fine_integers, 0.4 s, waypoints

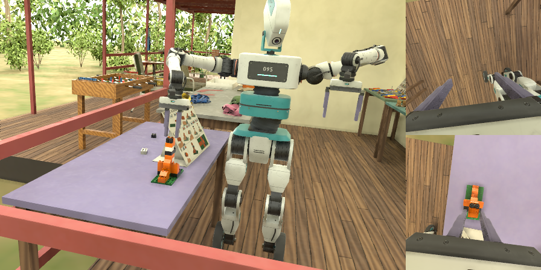R 560 -373 198, 12 -1 -99, 1 -100 1, 39. L 329 362 326, 0 0 -100, 0 -100 0, 128. Base. Camera 1999 101 618, -94 -21 -26, -24 97 7
56013,-37340,19795,31295,203,1864,3949,32926,36214,32605,-31414,-1,-1,12800,0,0,0

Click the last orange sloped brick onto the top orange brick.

43996,-38238,26956,31392,215,821,3949,32904,36222,32599,-31416,-1,-2,12800,6,-2,0
